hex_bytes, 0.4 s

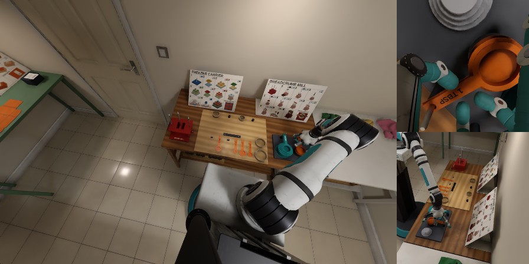R 749 906 383, 7 100 -1, -98 7 18, 28, tips 0 -22 132, 106 -35 135, 13 17 132, -13 18 132, -109 -35 133. Base. Camera 964, 0 88 47, 100 0 0

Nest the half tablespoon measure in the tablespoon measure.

814864646800800800D2480080080081C7F77DC8008008008008008007DE7E97DC800800800
